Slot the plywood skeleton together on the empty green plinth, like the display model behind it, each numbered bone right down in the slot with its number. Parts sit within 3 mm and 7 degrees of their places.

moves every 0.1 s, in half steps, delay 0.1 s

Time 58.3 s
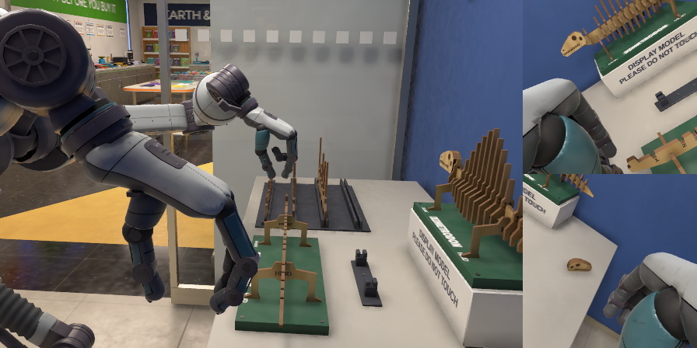C516 R481560351500600499600500493050t522523653i530593655m506594654e355549319 L512575519508600498401508506003t521459653i524425655m509446592e442558627

L498496610502486501500
L497500612502486501500
L498502610501486503500e426490555
L496506609501486503500
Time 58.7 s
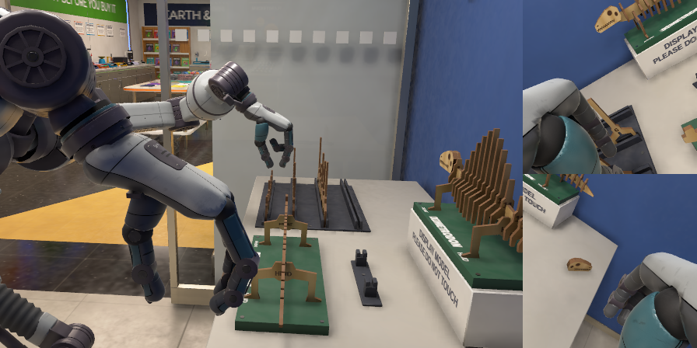C516 R481561351500600499600500493050t522523653i530593655m506594654e355549319 L511575546507600499400507495003t521459653i524425655m509446592e427558641

L496510609502488501500
L496514609500492500500
L497520608500496500500
L496528605
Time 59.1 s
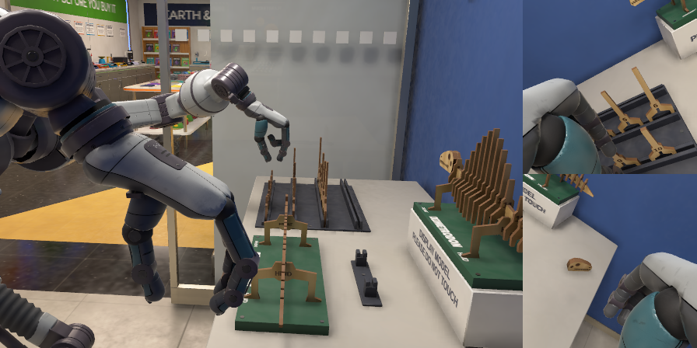C516 R481561351500600499600500493050t522523653i530593655m506594654e355549319 L510577569506600500401506486003t521459653i524425655m509446592e409556651

L496540599
L498548591
L497560577
L497570562
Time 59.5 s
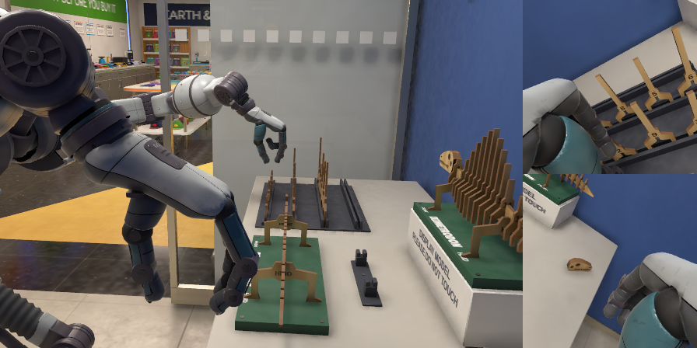C516 R481561351500600499600500493050t522523653i530593655m506594654e355549319 L509583588506600500401506486003t521459653i524425655m509446592e392555658

L499576543
L500576526
L499562513
L498546504
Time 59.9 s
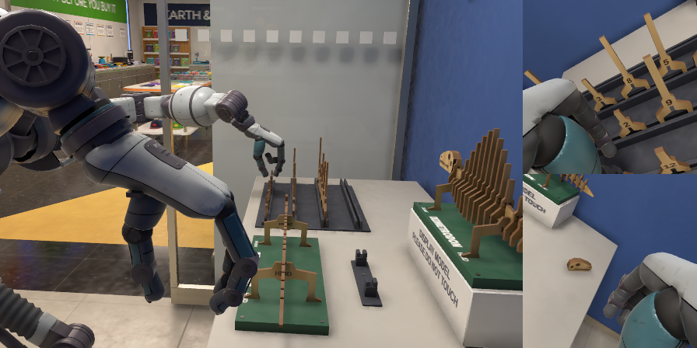C516 R481561351500600499600500493050t522523653i530593655m506594654e355549319 L509600601506600500401506486003t521459653i524425655m509446592e383555661

L500532500
L500528500
L500518500
L500508500
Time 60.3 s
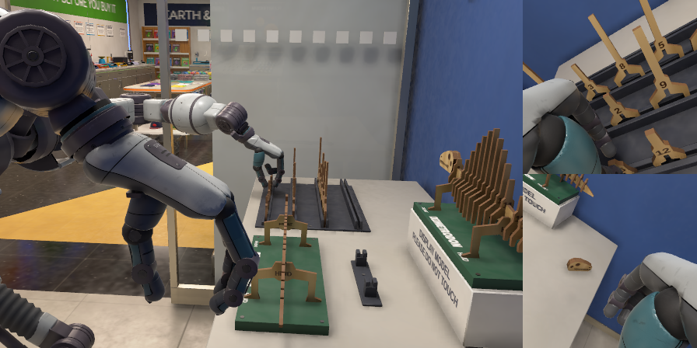C516 R481561351500600499600500493050t522523653i530593655m506594654e355549319 L509609601506600500401506486003t521459653i524425655m509446592e382556661

hold
hold
Li500501500
Lt500496500i500504500
hold
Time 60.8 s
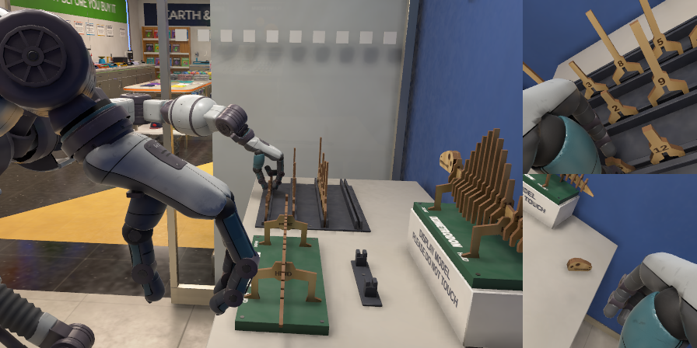C516 R481561351500600499600500493050t522523653i530593655m506594654e355549319 L509610601506600500401506486003t521459653i524425655m509446592e382556661

Li500505500
Lt500496500i500505500
Li501505500
Lt500496500i501505500
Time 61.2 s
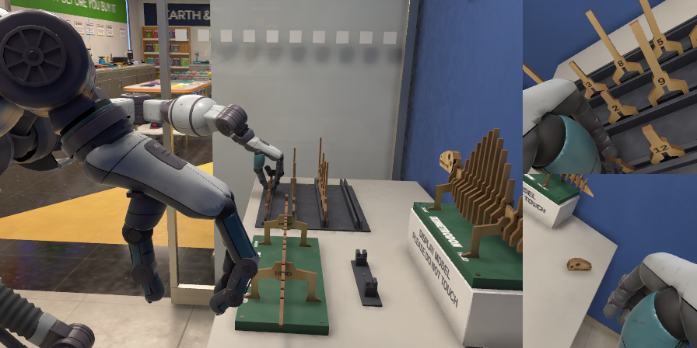C516 R481561351500600499600500493050t522523653i530593655m506594654e355549319 L509610601506600500401506486000t521455653i524430655m509446592e382556661

Lt500499499i500503499
Lt501495498i501506497m500500497
Lt501493497i501508496m500501496
Li501507498
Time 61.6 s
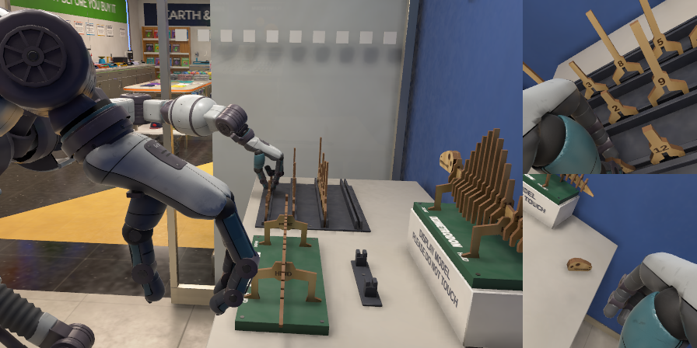C516 R481561351500600499600500493050t522523653i530593655m506594654e355549319 L509610601506600500401506486000t521454653i525432655m509446591e382556661

L500498500t501493498i501507498m500500496
L500496500m500500496
L500490500m500500496
L500484500m500500496
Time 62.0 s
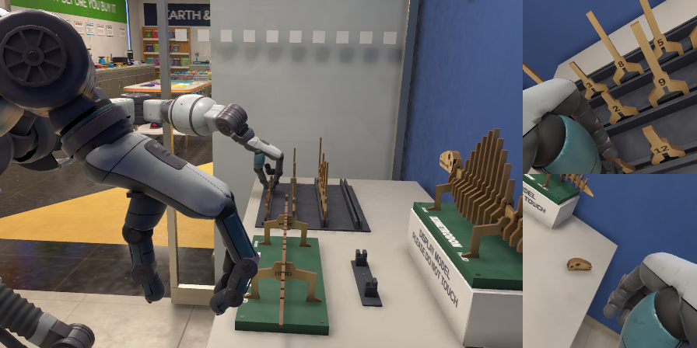C516 R481561351500600499600500493050t522523653i530593655m506594654e355549319 L509609601506600500401506486000t521454653i525432655m509446587e382556661

L500474500
L500466500m500500496
L500450500500502500500
L500438500500504500500m500499497
